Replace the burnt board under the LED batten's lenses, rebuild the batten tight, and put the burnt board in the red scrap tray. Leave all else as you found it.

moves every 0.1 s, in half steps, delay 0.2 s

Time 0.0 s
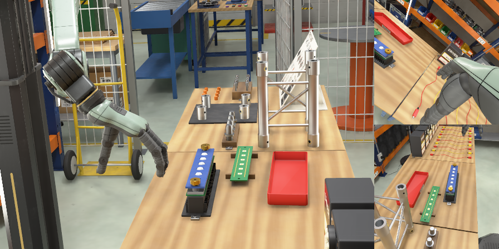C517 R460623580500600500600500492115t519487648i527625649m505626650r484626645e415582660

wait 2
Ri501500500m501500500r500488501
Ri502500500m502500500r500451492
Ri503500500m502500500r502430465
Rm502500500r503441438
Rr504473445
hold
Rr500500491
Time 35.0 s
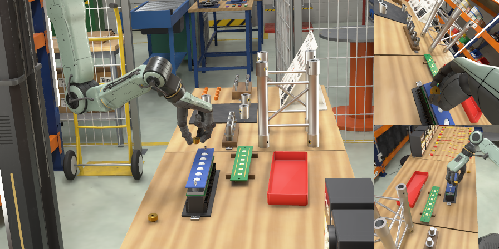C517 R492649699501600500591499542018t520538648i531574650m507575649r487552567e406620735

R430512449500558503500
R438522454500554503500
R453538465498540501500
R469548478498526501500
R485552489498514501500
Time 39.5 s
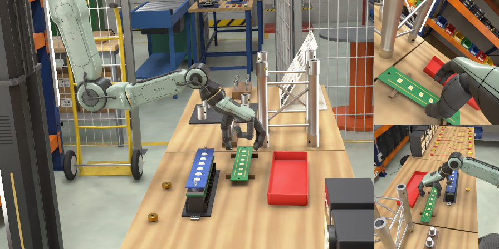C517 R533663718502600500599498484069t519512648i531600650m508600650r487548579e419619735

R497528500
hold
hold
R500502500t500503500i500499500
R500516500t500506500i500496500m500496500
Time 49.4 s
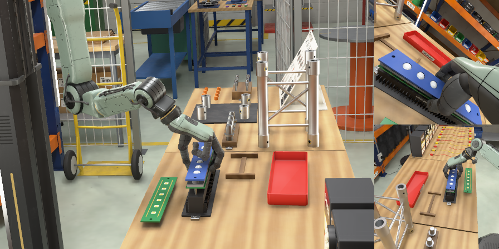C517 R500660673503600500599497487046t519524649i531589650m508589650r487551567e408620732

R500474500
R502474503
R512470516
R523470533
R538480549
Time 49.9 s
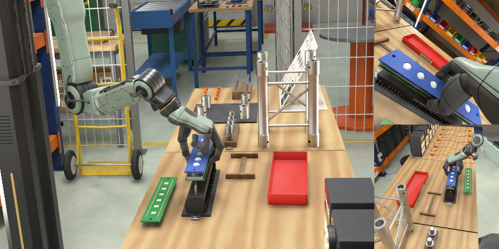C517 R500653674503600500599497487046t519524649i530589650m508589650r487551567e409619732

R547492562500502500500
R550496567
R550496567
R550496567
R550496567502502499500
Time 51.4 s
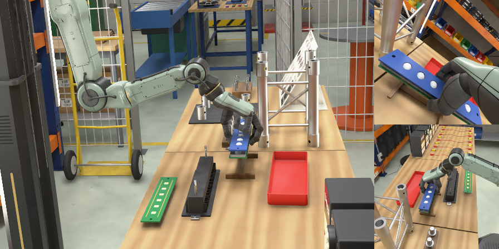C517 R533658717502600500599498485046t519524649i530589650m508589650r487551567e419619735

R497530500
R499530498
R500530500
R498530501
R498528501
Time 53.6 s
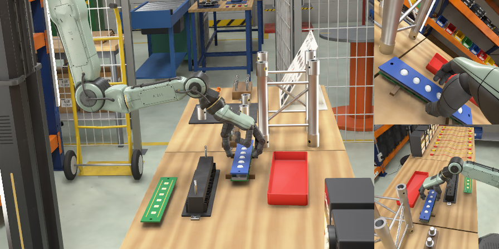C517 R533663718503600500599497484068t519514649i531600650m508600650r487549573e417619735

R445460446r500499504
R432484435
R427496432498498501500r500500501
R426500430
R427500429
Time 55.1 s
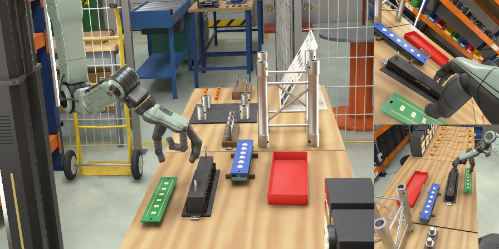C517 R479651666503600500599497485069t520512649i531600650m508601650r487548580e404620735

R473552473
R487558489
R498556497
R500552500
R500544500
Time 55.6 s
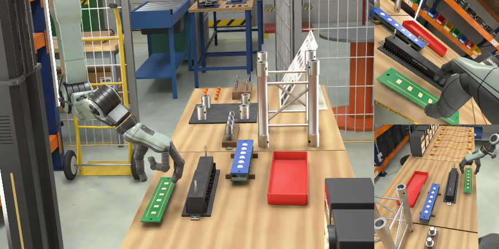C517 R470664657503600500599497485069t519512649i531600650m508601650r487548580e404620734

R500524500
hold
R500500500
hold
R500502500500498500500t500502500i500499500m500498500
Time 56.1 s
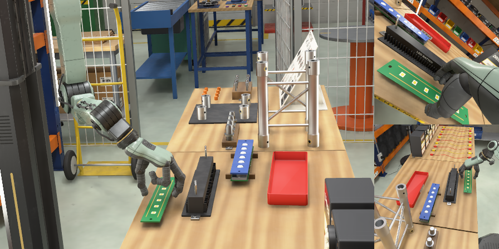C517 R470671657502600500599498485069t519512649i531600650m508601650r487548580e404620735

R500516500t500505500i500495500m500494500
R500528500t500509500i500492500m500491500
R501520502t500510500i500490500m500490500
R501506502t500511500i500489500m500489500
Rt500504500i500494500m500494500
Rt500499499i500499499m500499499
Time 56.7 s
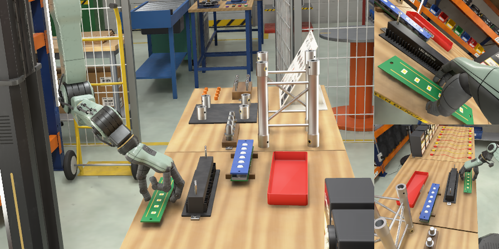C517 R470675657502600500599498486051t520521649i531591650m508591650r487548580e404620735

Rt501509498i499496499m500496498r500500498
Rt501520496i499491498m500492497r500500496
R500494500t502527495i499488498m500488497
R500484500t502525495r500500496
R500462500t502525495i499486498m499487497r500500497
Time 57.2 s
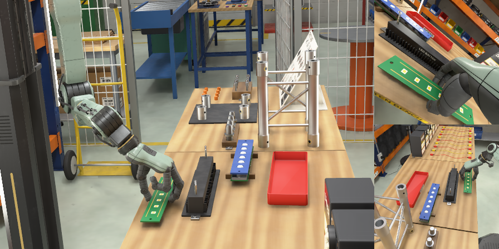C517 R470675657502600500599498486048t520522648i531588650m508588650r487548578e404620735

R500442500m499486496r500500497
R503428500r500501497
R511422505
R530428515t502526494r500501497
R551442527
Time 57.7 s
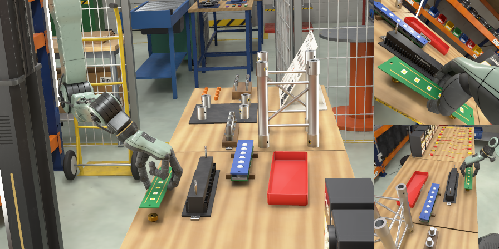C517 R470661657503600499599497486046t520522649i531588650m508588650r487549572e404620734

R569466539r500501497
R581486545
R584496546502498499500
R580500544r500501499
R563510534
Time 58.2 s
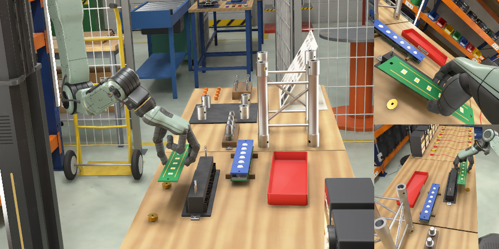C517 R487651667502600500599498486046t520522648i531588650m508588650r487550568e407620732

R541516523
R520512511
hold
R500500500499500498500
hold
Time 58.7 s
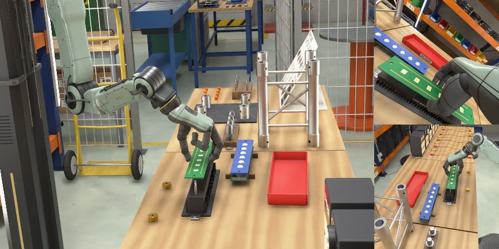C517 R500653674502600500599498487046t520522648i531588650m508588650r487551567e409619731

hold
R499502498502500499500
R499506498503500498500
R499506498503500498500
R500508500
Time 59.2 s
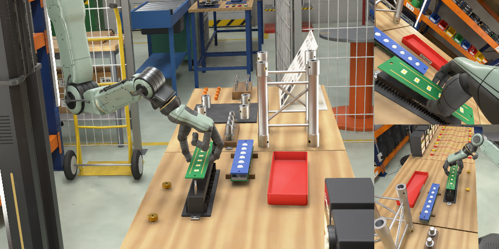C517 R500654673503600500599497487046t520522648i531588650m508588650r487551567e409619731

R500508500
R498510501
hold
hold
hold
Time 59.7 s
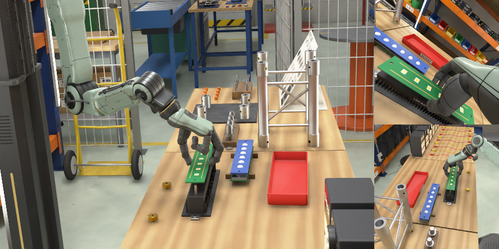C517 R500656673504600502599496487046t520522648i531588650m508588650r487551567e409619732

R504506499501500512500
R507510500502500520500
R506512501502500513500
R503510500
R500508500
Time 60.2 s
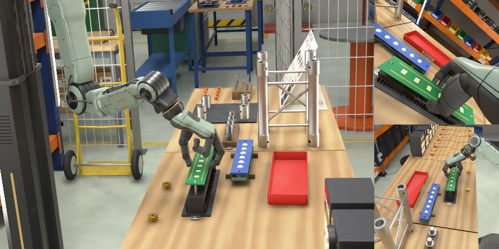C517 R500658673495600503599505487046t520522648i531587650m508588650r487551567e412619729

hold
R500502500
hold
hold
hold
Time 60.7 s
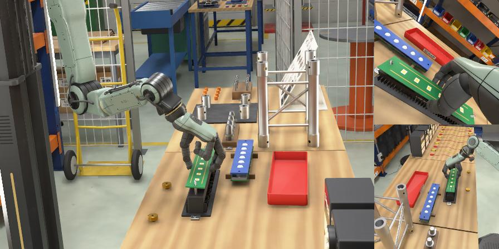C517 R500660673494600503599506487046t520522648i531587650m508588650r487551567e412619729

R497506502499500491500
R494514502496500483500
R496520501496500488500
R499522498
R500518500
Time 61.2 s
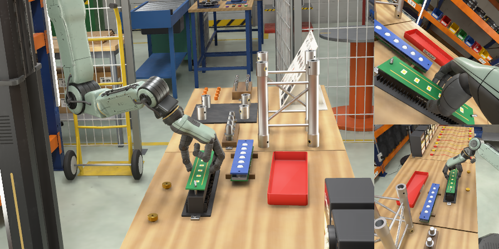C517 R500662673502600501599498487046t520522648i531587650m508588650r487551567e408620732

R500510500
hold
hold
R498502501t502520497i499490498m500491498
Rt501507499i500497499m500497499
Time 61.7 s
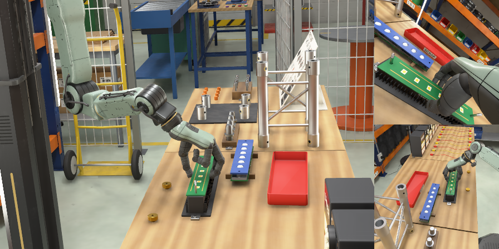C517 R500665673503600501599498487046t520522648i531587650m508588650r487551567e408620733

Rt500499500i500501500m500501500
hold
R501500502i500501500
R501494502t500499500m500501500
R501472502t500497500i500503500m500503500
R506454505t500494500i500507500m500507500r500499503
R526460533t500492500i500510500m500509500r500497507
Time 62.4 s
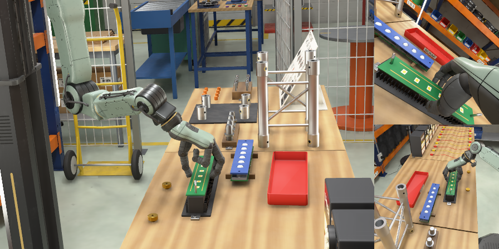C517 R500665674502600501599498487051t520520649i531590650m508590650r487551567e408620733

R547480562500502500500t500491500i500510500m500510500r500498509
R557494577t500494500
R561498579t500497500r500500505
R561498579
R561500579500502497500r500500502
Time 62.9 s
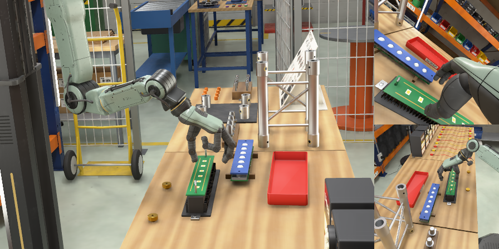C517 R510658687502600500599498486074t519509649i531602650m508602650r487549577e410620734

R561500579r500500501
R561500579500502500500t500501500
R559506576
R551516569
R534528544
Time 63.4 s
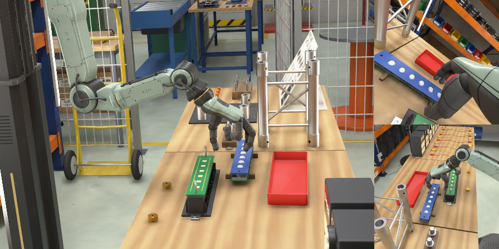C517 R527658709502600500599498484074t519509649i531602650m508602650r487549579e416619735

R515536521
R503526505
R500510500
hold
hold
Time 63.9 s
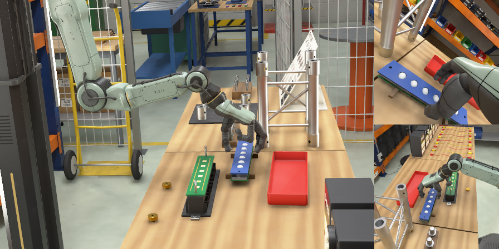C517 R534664718502600500599498484074t519510649i531602650m508602650r487549579e418619735

R500514500t500502500i499499500m500498500
R498526501t500505500i499496500m500495500
R498524501t500509500i500492500m500491500
R500516500t500511500i500490500m500490500
R500508500t500511500i500489500m500489500
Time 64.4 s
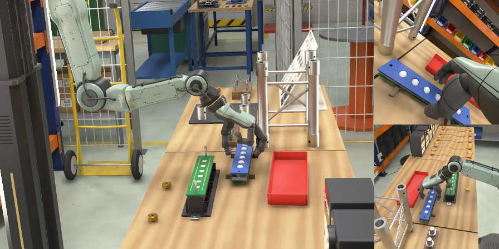C517 R533668718502600500599498484068t519513649i530600650m508599650r487549579e418619735

Rt500510500i500489500
Rt500497500i500494500m500498500
Rt500503499i500497499m500497499
Rt501514497i499494498m499493497r500500497
Rt502526495i499491498m499489497
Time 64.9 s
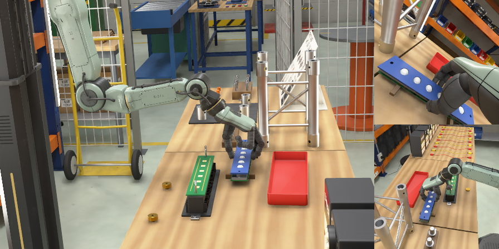C517 R533669718502600500599498484050t519520649i531588651m508589650r487549579e417619736

R500496500t502526495i499489498m499489497r500500496
R500492500t502526495i499487498m500487497r500500497
R500486500i499486497r500500497
R500478500r500500497
R499456498t502526494r500501497
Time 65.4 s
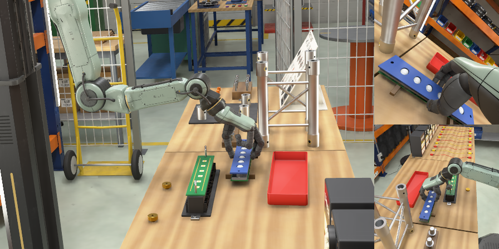C517 R533669718502600500599498484046t520523649i531588650m508588650r487549575e417619736

R494438495
R479430478r500501497
R459436460
R441460444m499487496r500501497
R429484435
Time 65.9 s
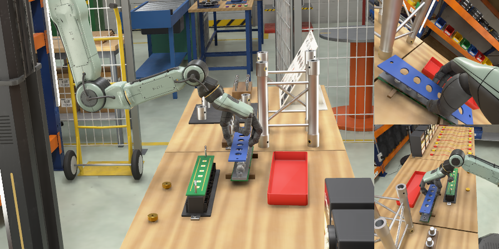C517 R530655715503600500599497484046t519522649i531587650m508588650r487550570e416619735

R426496430
R425500428
R425500428
R425500428498498501500
R425500428
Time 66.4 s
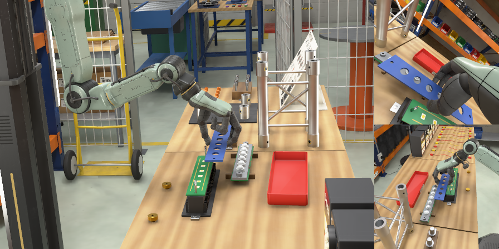C517 R511651696503600500599497484046t519522649i531587650m508588650r487551568e406620736

R423500427
R423500427
R425500428
R425500428
R427502429
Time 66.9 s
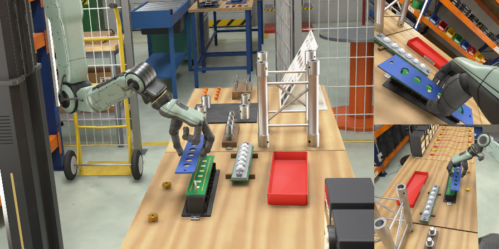C517 R490651677504600500599497486046t519522649i531587650m508588650r487551568e403620738

R434514434
R441526444
R459540463
R477548477
R490548490
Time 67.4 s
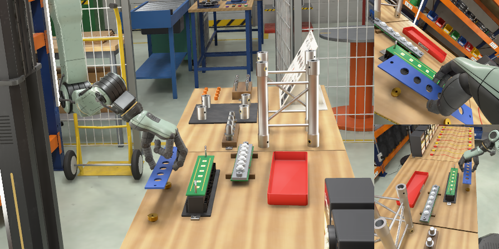C517 R472655659503600500599497485046t519522649i531587650m508588650r487551568e404620734

R497546495
R499544498
R500542500
R500538500500498500500
R498536501
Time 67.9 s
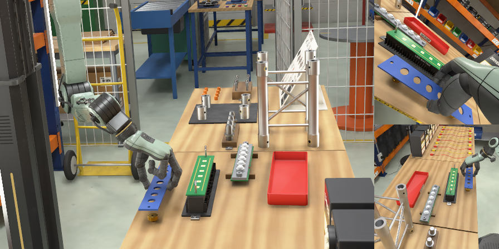C517 R470668657503600500599497485046t519522649i531587650m508588650r487551568e403620735

R500522500
hold
hold
hold
R498500501t502520496i499490498m500490497r500501500
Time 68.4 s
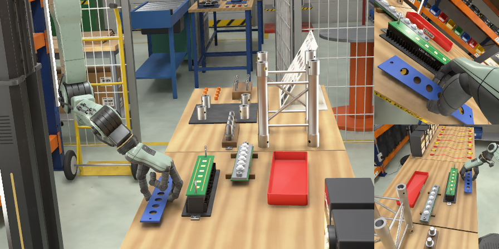C517 R470675657503600500599497486046t519522649i531587650m508588650r487551568e403620735

R500502500t500507499i499497499m500497499
Rt500499500i500501500m500501500r500499500
Rr500499500
Ri500501500m500501500
R500496500t500499500m500501500
R500474500t500498500i500503500m500503500
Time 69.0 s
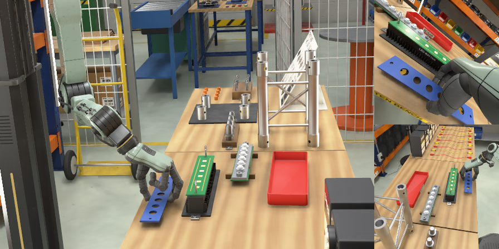C517 R470675657503600500599497486050t519520649i531589650m508589650r487550568e403620735

R501450502t500494500i500507500m500507500r500499503
R506432508t500493500i500508500m500508500r500499506
R517428517t500496500r500498509
R537440535r500499507
R557462553r500499505
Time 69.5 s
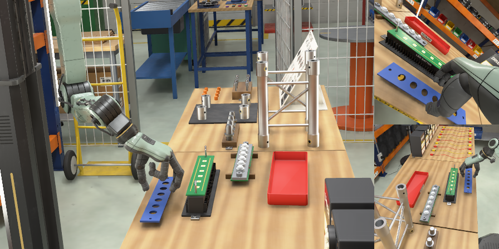C517 R471663658503600500599497486064t519514649i531597650m508597650r487549572e404620735

R567482563500502500500r500500503
R569494566
R570500568
R572500567
R573500568
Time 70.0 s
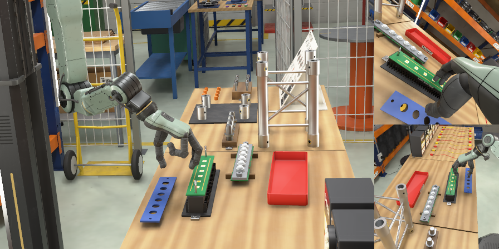C517 R487656674502600499599498485065t519514649i531598650m508598650r487548579e402620738

R573500568
R573500568
R573500568
R572500567
R572502567502502499500
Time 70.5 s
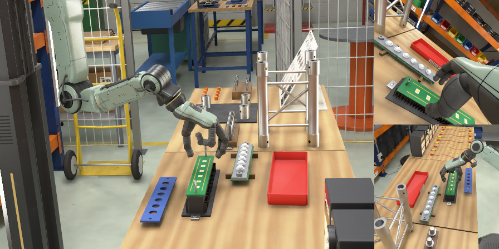C517 R507656693502600499599498485065t519514649i531598650m508598650r487548579e405620737

R572500567
R570502568
R566512561
R557524553
R536536533
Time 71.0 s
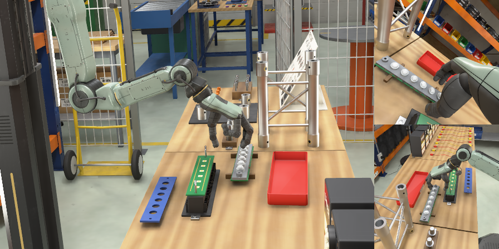C517 R525656710502600499599498484065t519514649i531598650m508598650r487548579e413619735

R516540516
R505528504
R500510500
hold
hold
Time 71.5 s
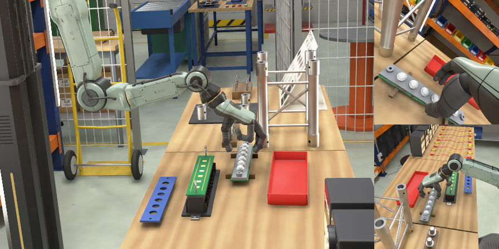C517 R534664718502600500599498484065t519514649i531598650m508598650r487548579e418619735

R500524500t500502500i500498500m500498500
R500546500t500506500i500495500m500494500
R498542501t500509500i500491500m500491500
R500528500t500511500i500490500m500489500
R500514500t500511500i500489500m500489500
